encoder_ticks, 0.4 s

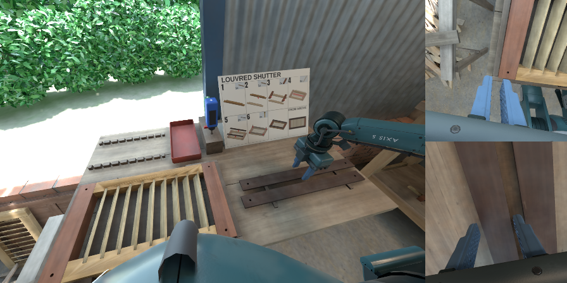R joints 89 74 -108 106 -96 73 -61, 401 -384 28, -1 -1 -100, -100 -7 1, 47. L joints 131 101 -109 134 -79 111 -143, 259 385 205, 0 -1 -100, 0 -100 1, 13. Torso joints 411. Base. Head -9 43. Camera 111 -12 494, 72 -11 -68, -15 -99 0
3062,2892,824,3258,960,2878,1355,47,3540,3200,812,3578,1147,3305,416,13,411,0,0,2048,1949,2537

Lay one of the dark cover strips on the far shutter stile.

3052,2890,821,3255,953,2863,1355,30,3540,3199,812,3577,1148,3305,416,13,411,0,0,2048,1949,2537
